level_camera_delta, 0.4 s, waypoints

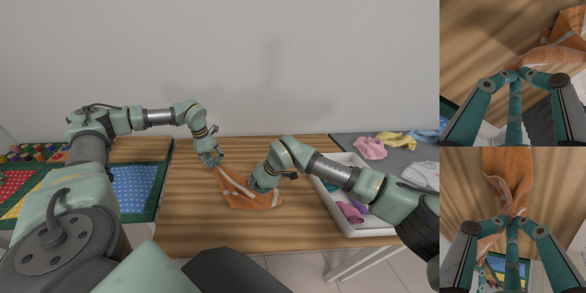R 137 513 384, -16 96 25, -52 13 -84, 1, tips 0 -15 147, 5 2 149, -5 1 149. L -31 495 492, 25 97 -3, 97 -26 -2, 4, tips 0 19 147, 4 2 148, -6 1 148. Base. Head 37 39. Camera 1439, 0 63 77, 100 0 0

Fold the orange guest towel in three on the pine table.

R524467482494513501520t500520489i473485479m527486479 L538466499505512499515t500483491i474511480m528512480 B500500500 E500500
